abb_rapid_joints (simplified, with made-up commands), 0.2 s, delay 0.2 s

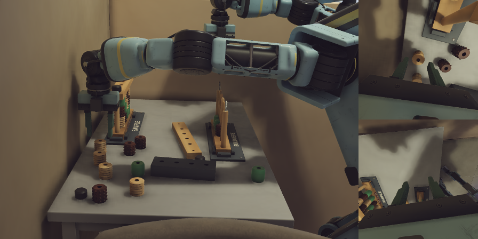R joints 138 3 -100 55 -70 93 -89, 605 -20 221, 0 1 -100, -65 -76 -1, 50. L joints -48 128 57 51 111 -77 -54, 593 554 63, 0 0 -100, -75 -66 0, 50. Torso joints 367. Base. Camera -374 1301 504, 63 -71 -31, -74 -67 3
T_ROB_R: MoveAbsJ [138.4,3.1,-99.8,54.8,-69.9,93.3,-89.0], v10, fine, tool0;
T_ROB_R: g_MoveTo 50.4;
T_ROB_L: MoveAbsJ [-48.0,128.0,57.4,51.1,110.8,-77.1,-54.2], v10, fine, tool0;
T_ROB_L: g_MoveTo 49.6;
Set_torso [367.5];
Set_base [0.0,0.0,0.0];

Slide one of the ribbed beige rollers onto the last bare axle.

T_ROB_L: MoveAbsJ [-50.7,128.5,57.3,50.4,111.3,-74.8,-54.5], v60, fine, tool0;
Set_base [0.0,-0.3,0.0];
